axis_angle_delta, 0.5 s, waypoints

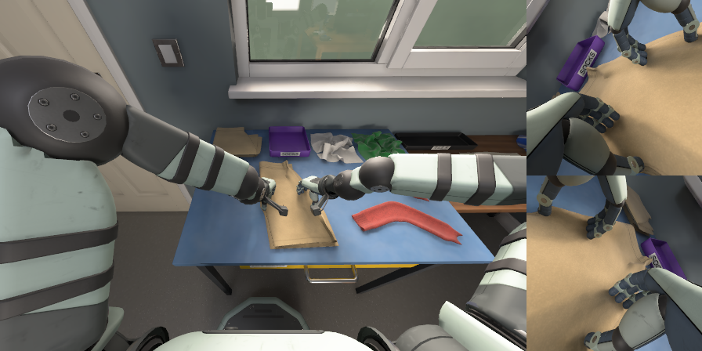R 460 -144 835, 0 0 -100, 89 46 0, 53, tips 12 6 104, 18 71 105, 4 71 105, -11 72 102. L 455 -17 837, 0 -1 -100, -94 34 0, 53, tips 12 -6 104, 17 -72 105, 3 -72 105, -10 -73 102. Base. Head 0 49. Camera 131 -1 1329, 66 0 -75, 0 -100 0

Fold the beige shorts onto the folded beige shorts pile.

right position: 0.0 0.0 -0.5; rotation: -0.64 0.77 0.03 0.6; gripper: 5.2; thumb: 0.0 0.2 0.0; index: 0.0 0.0 0.0; middle: -0.1 0.1 0.1; ring: 0.0 -0.1 0.0
left position: 0.1 0.0 -0.6; rotation: -0.32 0.94 0.12 0.1; gripper: 5.3; thumb: 0.0 -0.1 0.1; index: 0.0 0.0 0.0; middle: 0.1 0.0 0.1; ring: 0.0 0.1 0.0
base: 0.0 0.0 0.0
